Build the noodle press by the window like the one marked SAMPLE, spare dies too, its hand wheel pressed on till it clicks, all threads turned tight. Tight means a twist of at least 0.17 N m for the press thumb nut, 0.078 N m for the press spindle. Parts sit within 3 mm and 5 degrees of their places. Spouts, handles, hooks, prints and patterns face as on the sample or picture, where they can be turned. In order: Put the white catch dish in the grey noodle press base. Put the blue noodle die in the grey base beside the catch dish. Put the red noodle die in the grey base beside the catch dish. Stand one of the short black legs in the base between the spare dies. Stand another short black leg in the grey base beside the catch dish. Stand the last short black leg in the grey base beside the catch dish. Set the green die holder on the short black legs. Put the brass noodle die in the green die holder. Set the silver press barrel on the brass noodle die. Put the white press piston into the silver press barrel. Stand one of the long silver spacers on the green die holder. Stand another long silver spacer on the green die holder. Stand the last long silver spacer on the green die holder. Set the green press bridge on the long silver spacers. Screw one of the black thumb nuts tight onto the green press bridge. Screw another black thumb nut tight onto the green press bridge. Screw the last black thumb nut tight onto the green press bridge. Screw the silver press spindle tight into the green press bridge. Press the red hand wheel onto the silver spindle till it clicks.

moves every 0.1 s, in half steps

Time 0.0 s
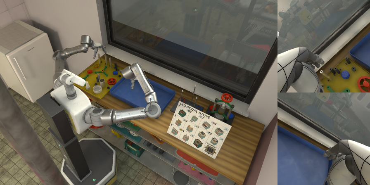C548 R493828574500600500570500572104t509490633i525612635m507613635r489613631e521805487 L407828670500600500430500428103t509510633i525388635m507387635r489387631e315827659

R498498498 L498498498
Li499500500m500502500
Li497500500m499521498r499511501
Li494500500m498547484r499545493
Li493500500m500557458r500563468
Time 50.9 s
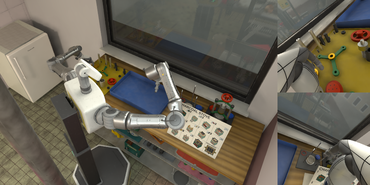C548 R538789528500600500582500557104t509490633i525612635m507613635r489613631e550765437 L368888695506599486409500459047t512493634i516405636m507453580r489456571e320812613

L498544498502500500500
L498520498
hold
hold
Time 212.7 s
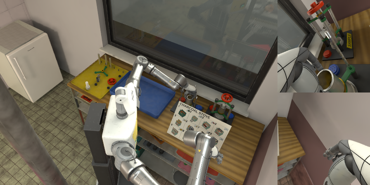C548 R590789395500600500600500492104t509490633i525612635m506613635r489613631e540765317 L606867570499600499400499495029t513482634i517422635m507451568r489453560e499798601

Lt500499500i500501500
Lt500501500i500499500
hold
Lt500501500
Li500499500
Lt499504500i500496500
Lt499505500i500491500m500501505r500502505
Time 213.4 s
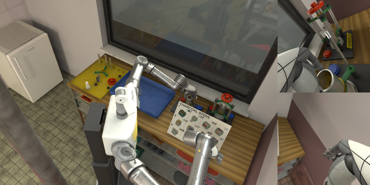C548 R590789395500600500600500492104t509490633i525612635m506613635r489613631e540765317 L606868570499600499400499495035t513486634i517418635m507451568r489453560e499798601

Lt500503500i500493500m500501506r500503507
Lt500499500m500500506r500503507
L498490498500498500500m500500506r500501505
L498474498500496500500m500500506r500500504
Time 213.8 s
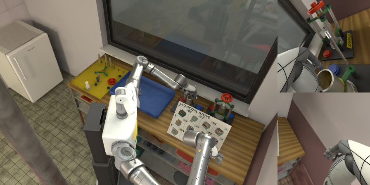C548 R590789395500600500600500492104t509490633i525612635m506613635r489613631e540765317 L606867570499600499400499494039t512488634i517411635m507452575r489457568e499798601

L498456498500494500500m500501505
L496440498500490500500
L496430500502486500500
L494428503502484500500
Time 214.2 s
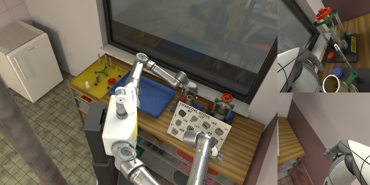C548 R590789395500600500600500492104t509490633i525612635m506613635r489613631e540765317 L606856570499600499401499487038t512487634i517411635m507453580r489456571e499790602

L493430509500484500500t500499500i499503500
L488434521500484500500t501495500i500505500
L480444534502484500500t501492500i500505500
L473458547502484500500t501493500i500505500
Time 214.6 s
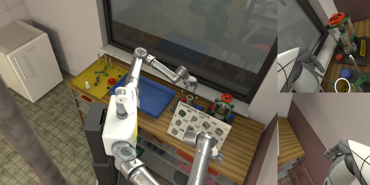C548 R590789395500600500600500492104t509490633i525612635m506613635r489613631e540765317 L604843575500600499403500476032t513483634i516416635m507453580r489456571e497777602

L472470549502488500500t500499500i500505500
L478482538500492500500t500499500e480466496
L483490524t500498500e479516506
L488496515500498500500t500496499i500506499m500500499
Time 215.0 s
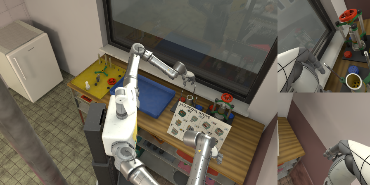C548 R589789395500600500600500492104t509490633i525612635m506613635r489613631e540765317 L600839583500600499405500469027t514480634i516420635m507453580r489456571e492769601

Lt500501500i500501500m500499500
Lt500500501i500499500
Lt500500501m500500501
Lt500499500
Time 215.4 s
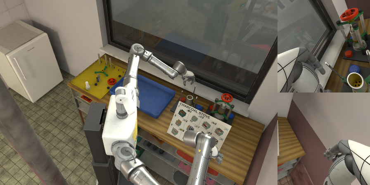C548 R590789395500600500600500492104t509490633i525612635m506613635r489613631e540765317 L600839584500600500405500469026t514479634i516420635m507453580r489456571e492769601

hold
L492496499
hold
hold
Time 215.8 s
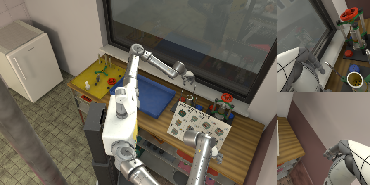C548 R590789395500600500600500492104t509490633i525612635m506613635r489613631e540765317 L600839584500600500405500469025t514478634i516420635m507453581r489456571e491770602

hold
hold
B499500503
B497501512
B493501526
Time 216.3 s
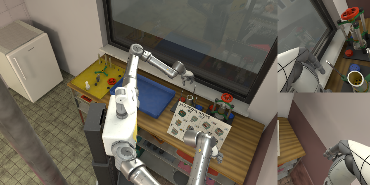C548 R590789396500600500600500494104t509490633i525612635m506613635r489613631e541765318 L598839586500600500405499468025t514478634i516420635m507453581r489456571e488770602

B488501541
B485502553
B482503563
B480503570
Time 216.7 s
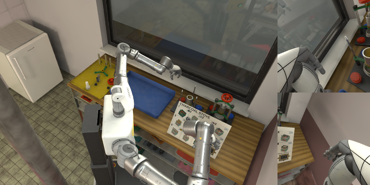C548 R590789417500600500600500508104t509490633i525612635m506613635r489613631e553765333 L570839605500600500411500454025t514478634i517420635m507453581r489456571e460770606

B479502575
L496496498 B479502575
B479502572
B481502566
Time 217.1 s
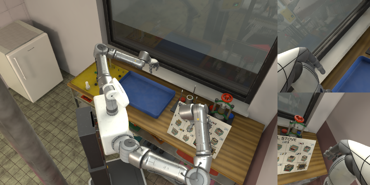C548 R585789448500600500596500530104t509490633i525612635m506613635r489613631e567765357 L525839627500600499423500436025t514478634i516420635m507453581r489456571e417770603

B484502557
B488502546
B492502531
B495501517
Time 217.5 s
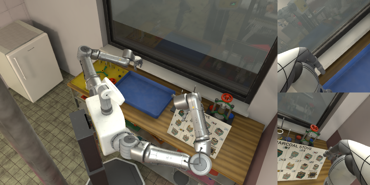C548 R578789466500600500591500542104t509490633i525612635m506613635r489613631e574765374 L494839635500600499433500426025t514478634i516420635m507453581r489456571e391770597

B497501509
B497502515
B494505529
B490508544
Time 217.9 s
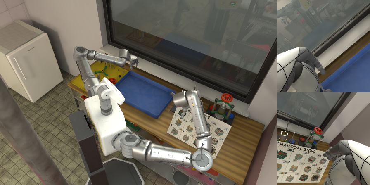C548 R577789473499600500588501547104t509490633i525612635m506613635r489613631e576765381 L483839638499600500437500423025t514478634i517420635m507453581r489456571e381770594

B487510555
B485511564
B483512571
B483513574
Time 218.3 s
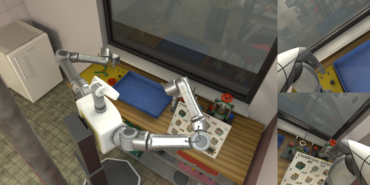C548 R561789499500600500578500562104t509490633i525612635m506613635r489613631e578765408 L440839644500600499452500412025t514478634i517420635m507453581r489456571e348770583

B483513575
B484512571
B485511564
B488509554
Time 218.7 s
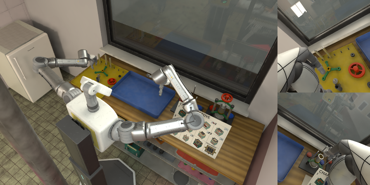C548 R540789525500600499564500577104t509490633i525612635m506613635r489613631e575765439 L391839642500600499471500404025t514478634i517420635m507453581r489456571e314770563

B490507542
B494505528
B497502512
hold
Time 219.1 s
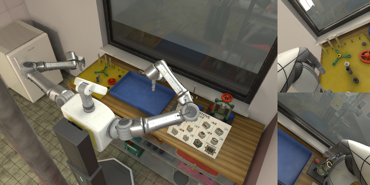C548 R529789534500600500557500582104t509490633i525612635m506613635r489613631e572765452 L370839637501600500479500402025t514478634i517420635m507453581r489456571e301770552

hold
hold
hold
hold
